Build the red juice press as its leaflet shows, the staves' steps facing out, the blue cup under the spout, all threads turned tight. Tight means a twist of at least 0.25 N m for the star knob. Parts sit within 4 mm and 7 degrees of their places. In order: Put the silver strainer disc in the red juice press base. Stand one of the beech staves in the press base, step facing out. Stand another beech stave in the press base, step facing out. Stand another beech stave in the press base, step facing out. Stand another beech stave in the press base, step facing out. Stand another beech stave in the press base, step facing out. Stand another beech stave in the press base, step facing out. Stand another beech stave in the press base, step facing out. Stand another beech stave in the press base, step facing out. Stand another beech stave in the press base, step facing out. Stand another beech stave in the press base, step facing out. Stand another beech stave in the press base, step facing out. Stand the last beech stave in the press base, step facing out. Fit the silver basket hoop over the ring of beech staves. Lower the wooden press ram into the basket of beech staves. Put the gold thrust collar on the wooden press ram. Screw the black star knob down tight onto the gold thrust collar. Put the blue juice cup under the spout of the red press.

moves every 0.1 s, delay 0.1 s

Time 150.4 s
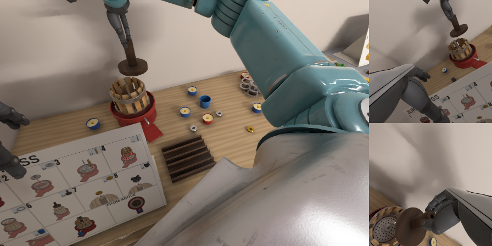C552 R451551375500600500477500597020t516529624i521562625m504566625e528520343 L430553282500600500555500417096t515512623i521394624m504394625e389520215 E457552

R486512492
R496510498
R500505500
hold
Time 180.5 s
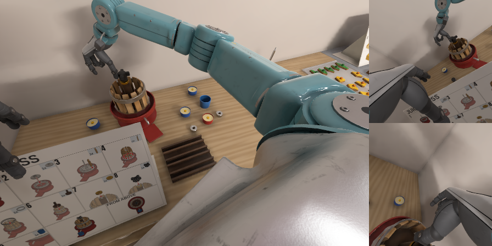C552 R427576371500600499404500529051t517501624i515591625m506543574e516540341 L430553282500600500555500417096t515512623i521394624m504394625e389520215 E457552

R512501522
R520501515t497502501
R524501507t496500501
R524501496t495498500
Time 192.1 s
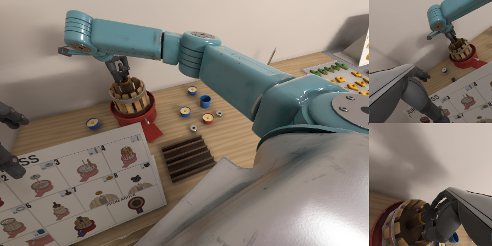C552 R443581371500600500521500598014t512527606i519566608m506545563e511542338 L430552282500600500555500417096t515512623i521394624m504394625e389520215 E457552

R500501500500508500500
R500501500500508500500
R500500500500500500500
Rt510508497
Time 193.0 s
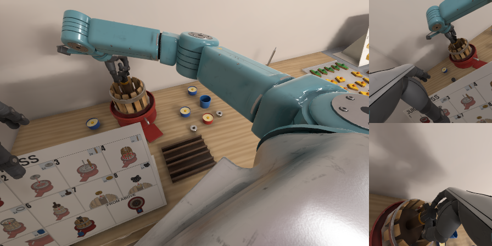C552 R443581371500600500526500597014t513526607i519566609m506545563e509542337 L430552282500600500555500417096t515512623i521394624m504394625e389520215 E457552

R499499500500492500500t499500500i500501500
Rt498499500
R499499500t498498500i500503500
R500496500500500500500t499497500
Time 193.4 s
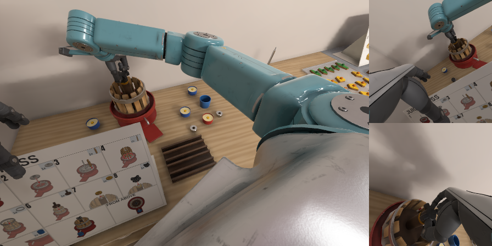C552 R443581371500600500515500599015t513526607i519567609m506545563e512543339 L430552282500600500555500417096t515512623i521394624m504394625e389520215 E457552

R500486500t499496500i500504500
R500476500t501494500i499507499m500499505
R500472500t502496499i498506499m500498507
R500475500t503497499m500498508
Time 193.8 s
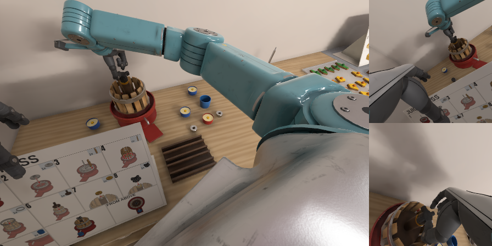C552 R443575371500600500515500599021t512521607i518571609m506544563e511540339 L430552282500600500555500417096t515512623i521394624m504394625e389520215 E457552

R500485500m500500506
Rt502500500m500501505
hold
R501500500
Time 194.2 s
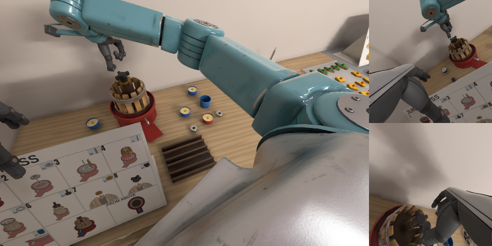C552 R443569371500600500515500599025t515519606i517575608m506543572e511537338 L430552282500600500555500417096t515512623i521394624m504394625e389520215 E457552

hold
R500500500
Rt500499501i500501502m500500501
Rt501495508i500507510m499501512
Rt501486516i501519516m498514535
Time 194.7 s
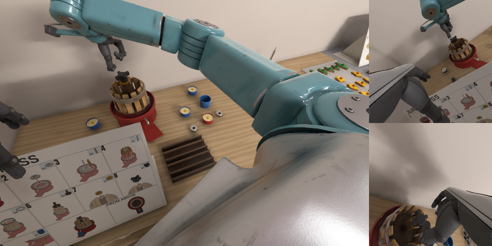C552 R443568371500600500515500599025t516519607i516575608m506544574e511537338 L430552282500600500555500417096t515512623i521394624m504394625e389520215 E457552

Rt500476516i502524514m498537547
Rt497475509i504519507m499557538
Rt499482501i504509501m500544518
Rt499492499i503505499m500527503
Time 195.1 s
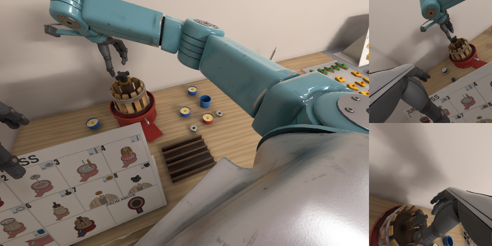C552 R443568371500600500515500599077t516496624i518601625m504575622e511537338 L430552282500600500555500417096t515512623i521394624m504394625e389520215 E457552

Rt500497499m500513499
hold
hold
hold
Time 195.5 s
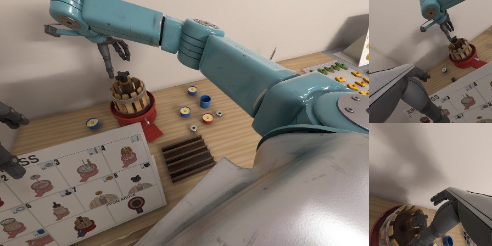C552 R443568371500600500515500599096t515488623i521605624m504605625e511537338 L430552282500600500555500417096t515512623i521394624m504394625e389520215 E457552

hold
hold
R501501500t500502501i500499500m500499500
R508504502500498499500t500511501i500494501m500494500
R517509504500496499500t500516501i500489501m500488500
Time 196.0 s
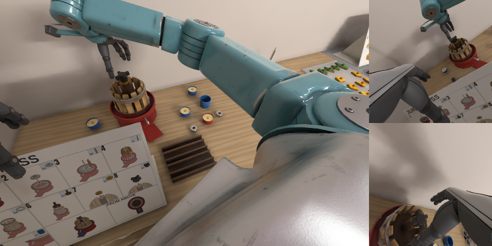C552 R444569371500600500514500599096t515489623i521605624m504605625e511537339 L430552282500600500555500417096t515512623i521394624m504394625e389520215 E457552

R532517507500493498500i500486501m500488500e536509515
R545525510499491497500t500504500i500494500m500489500e551512517
R553530512499489496500t500502500i500496500m500495500
R555531512500488496500t500503500m500499500
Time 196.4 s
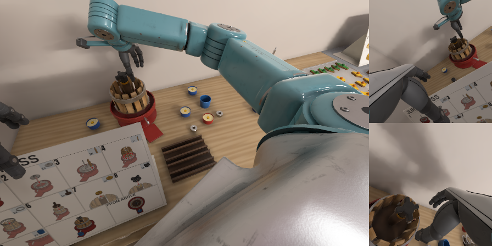C552 R459577374504600500503500600074t515503624i521592625m504591625e525540344 L430552282500600500555500417096t515512623i521394624m504394625e389520215 E457552

R556531512500488496500t500509500i500496500m499500500
R556531512500488496500t500501500i500499500m500499500
R557531512500488495500t500498500i500499500
R557531512500488495500e559498489
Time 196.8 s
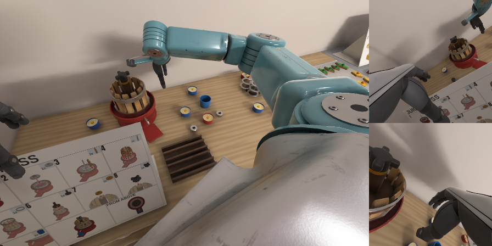C552 R480589379509600502487499599067t515508624i521589625m504591625e552546346 L430552282500600500555500417096t515512623i521394624m504394625e389520215 E457552

R556531512500488496500
R556531512501488497500
R557532511501488496500
R555530511501488496500
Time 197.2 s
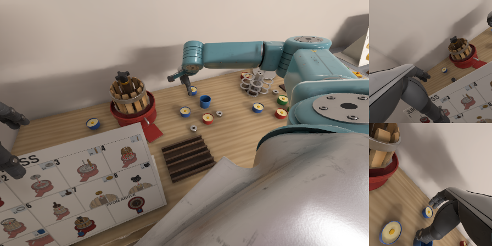C552 R507604385515599506467499595070t515505624i521590625m504590625e576545340 L430553282500600500555500417096t515512623i521394624m504394625e389520215 E457552

R548527510501489497500
R539524509501492498500
R524519505501495499500
R510514502
